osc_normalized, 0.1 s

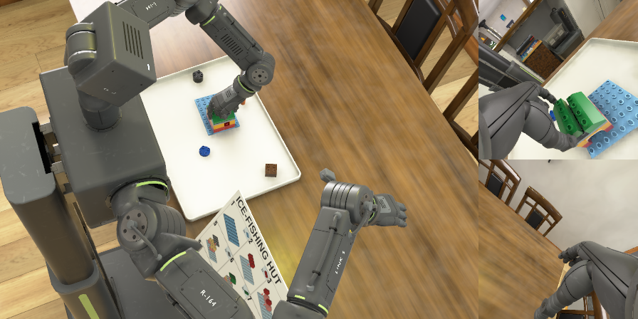R 490 -297 1196, 0 0 -100, 100 0 0, 81, tips 13 -10 103, 18 89 104, 3 90 105, -11 90 102, -24 88 86. L 385 248 844, -1 -1 -100, 100 -2 -1, 39, tips 13 -6 105, 13 -76 106, 6 -38 53, -9 -36 47, -18 -35 43. Base. Camera 21 -676 2377, 20 44 -88, 93 -36 3

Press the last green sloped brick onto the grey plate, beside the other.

[0.000, 0.000, 0.000, 0.000, 0.000, 0.000, -1.00, 0.000, 0.000, 0.000, 0.000, 0.000, 0.000, 0.000, 0.000, 0.000, 0.000, 0.000, 0.000, 0.000, 0.000, 0.000, 0.000, 0.000, 0.000, 0.000, 0.000, 0.000, 0.42, 0.000, 0.000, 0.000, 0.000, 0.000, 0.000, 0.000, 0.000, 0.000, 0.000, 0.000, 0.000, 0.000, 0.000, 0.000, 0.000, 0.000, 0.000]
